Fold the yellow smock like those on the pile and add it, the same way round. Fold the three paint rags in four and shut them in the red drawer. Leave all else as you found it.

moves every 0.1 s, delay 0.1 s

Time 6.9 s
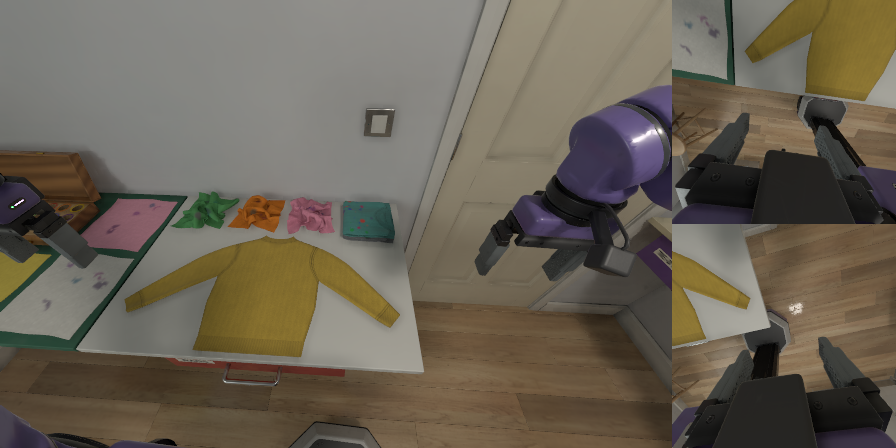C545 R571583304500600500599500489094e627548245 L391579309500600500599500489094e454505257 E506546

B500500514
B500500522
L499500500 B500500529
R498499501 B500500536
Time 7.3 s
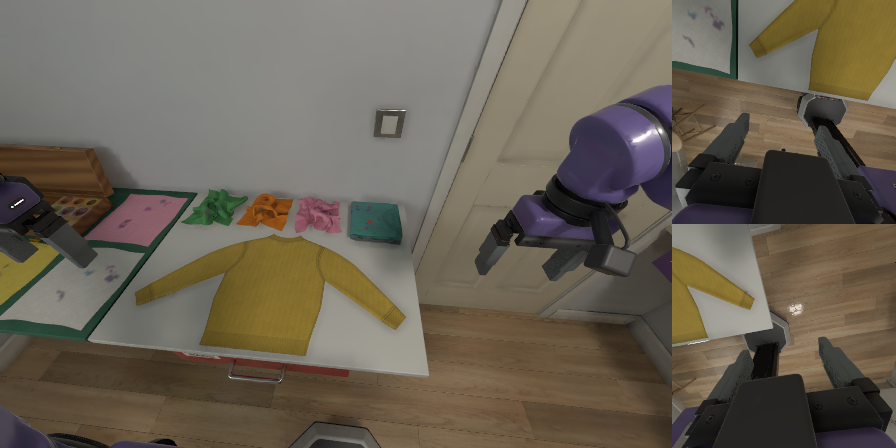C545 R571583304500600500599500489094e627548243 L391579309500600500599500489094e454505257 E506546

B500500542
L499500499 B500500549
B500500554
B500500560
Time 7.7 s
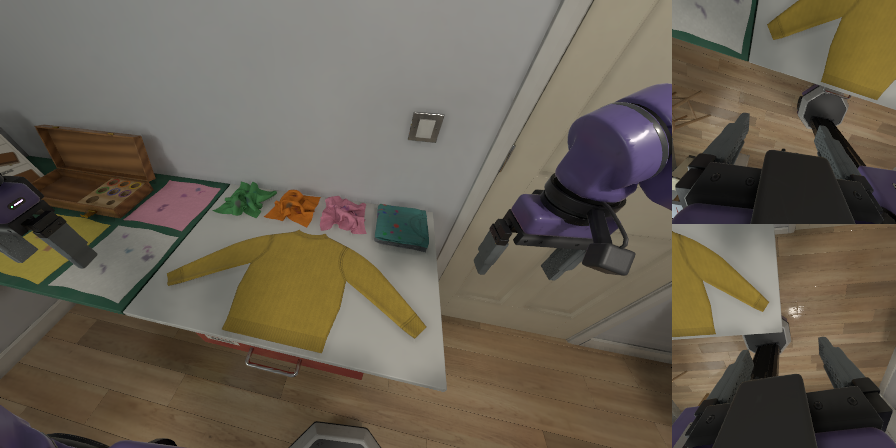C545 R571583304500600500599500489094e627548242 L391579309500600500599500489094e454505258 E506546

B500500565
B500500570
L499500500 B500500574
B500500578
